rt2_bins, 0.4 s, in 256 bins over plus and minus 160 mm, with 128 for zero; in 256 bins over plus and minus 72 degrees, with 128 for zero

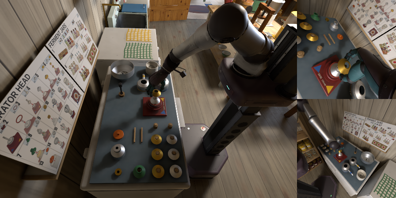R 486 -7 155, 1 0 -100, 88 48 1, 55, tips 15 12 124, 24 82 125, 6 82 125, -10 41 64, -21 40 58. Base. Camera 562 585 801, -4 -64 -77, -100 1 4

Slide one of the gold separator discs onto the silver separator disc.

0 127 126 104 129 128 128 116 128 128 128 128 128 128 128 128 128 128 128 128 128 128 128 128 128 128
